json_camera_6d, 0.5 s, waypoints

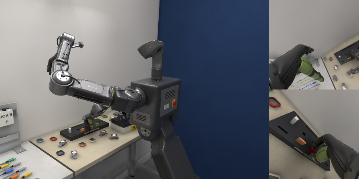R -325 271 1450, 1 88 48, -75 -31 58, 15, tips 15 32 124, 24 62 125, 6 62 125, -10 40 65, -22 39 57. L -430 -88 1156, -3 97 23, 80 16 -58, 96, tips 15 12 123, 21 -106 124, 4 -106 125, -13 -107 122, -28 -104 102. Base. Camera 657, 3 -97 -23
{"right": {"position": [-0.325, 0.271, 1.450], "rotation": [-0.658, 0.369, -0.656, -0.753, -0.305, 0.583], "gripper": 0.015, "thumb": [0.015, 0.032, 0.124], "index": [0.024, 0.062, 0.125], "middle": [0.006, 0.062, 0.125], "ring": [-0.010, 0.040, 0.065], "little": [-0.022, 0.039, 0.057]}, "left": {"position": [-0.430, -0.088, 1.156], "rotation": [0.604, -0.169, 0.779, 0.797, 0.161, -0.583], "gripper": 0.096, "thumb": [0.015, 0.012, 0.123], "index": [0.021, -0.106, 0.124], "middle": [0.004, -0.106, 0.125], "ring": [-0.013, -0.107, 0.122], "little": [-0.028, -0.104, 0.102]}, "base": [0.000, 0.000, 0.000]}

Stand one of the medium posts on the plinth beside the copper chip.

{"right": {"position": [-0.325, 0.264, 1.449], "rotation": [-0.658, 0.369, -0.656, -0.753, -0.306, 0.583], "gripper": 0.016, "thumb": [0.015, 0.031, 0.124], "index": [0.023, 0.063, 0.125], "middle": [0.006, 0.062, 0.125], "ring": [-0.010, 0.040, 0.066], "little": [-0.021, 0.039, 0.059]}, "left": {"position": [-0.430, -0.088, 1.156], "rotation": [0.604, -0.169, 0.779, 0.797, 0.161, -0.583], "gripper": 0.096, "thumb": [0.015, 0.012, 0.123], "index": [0.021, -0.106, 0.124], "middle": [0.004, -0.106, 0.125], "ring": [-0.013, -0.107, 0.122], "little": [-0.028, -0.104, 0.102]}, "base": [0.000, 0.000, 0.000]}
